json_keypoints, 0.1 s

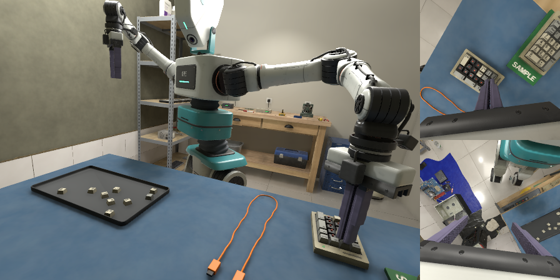R 395 -179 324, 0 0 -100, 0 100 0, 128. L 90 709 45, 0 0 -100, 14 99 0, 3. Camera 536 881 316, -51 -83 -25, -86 51 8
{"right": {"points": [394.8, -178.9, 444.4, 394.8, -252.9, 324.3, 394.8, -104.9, 324.4]}, "left": {"points": [90.4, 708.9, 164.8, 91.5, 720.3, 44.8, 88.4, 697.6, 44.8]}}

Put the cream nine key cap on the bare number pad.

{"right": {"points": [394.4, -180.3, 444.7, 394.5, -254.1, 324.6, 394.5, -106.1, 324.8]}, "left": {"points": [106.1, 693.4, 177.8, 107.9, 716.8, 57.8, 103.5, 670.0, 57.8]}}
